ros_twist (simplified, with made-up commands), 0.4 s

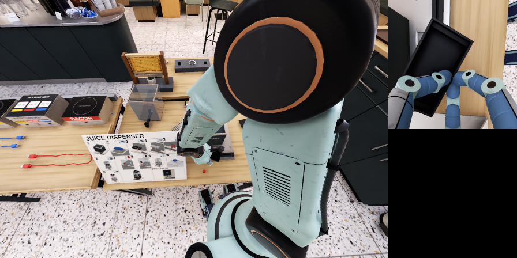R 229 91 111, 4 -37 -93, -79 56 -26, 0, tips 0 -9 146, 6 4 145, -5 4 145. Base. Camera 40 197 739, 50 -10 -86, -19 -98 0

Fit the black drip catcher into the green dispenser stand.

twist: {linear: {x: 0.049, y: -0.057, z: -0.108}, angular: {x: -0.08, y: 0.38, z: 0.91}}
gripper: {position: 0.018}
thumb: {thumb_x: 0.000, thumb_y: 0.000, thumb_z: 0.000}
index: {index_x: 0.000, index_y: 0.000, index_z: 0.000}
middle: {middle_x: 0.000, middle_y: 0.000, middle_z: 0.000}
cmd_vel: {linear: {x: 0.000, y: 0.000}, angular: {z: 0.000}}
